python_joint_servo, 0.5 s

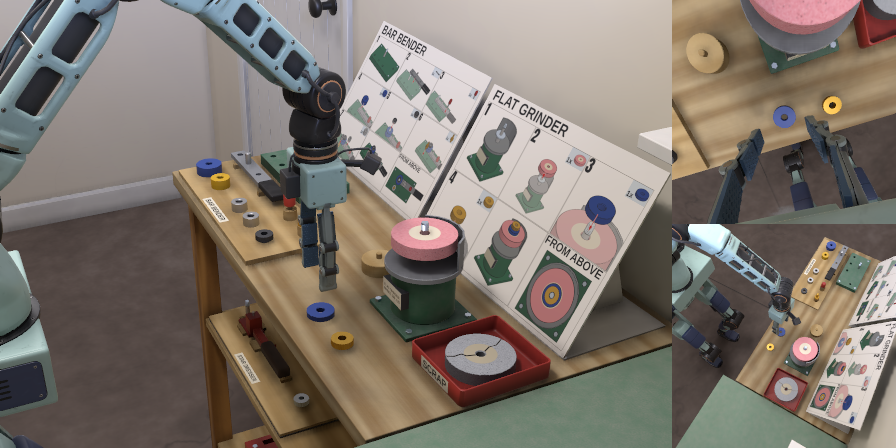R joints 5 34 16 104 -12 44 -160, 516 62 88, 0 0 -100, -6 -100 0, 66. Torso joints 358. Base. Camera 47 -1066 798, 36 81 -46, 91 -41 -2
arm.servo_j([0.086, 0.586, 0.273, 1.809, -0.212, 0.776, -2.787])
arm.gripper.move(0.066)
torso.move(0.358)
base.move(0.000, 0.000, 0.000)

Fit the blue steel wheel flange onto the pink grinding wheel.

arm.servo_j([0.071, 0.651, 0.252, 1.819, -0.234, 0.699, -2.772])
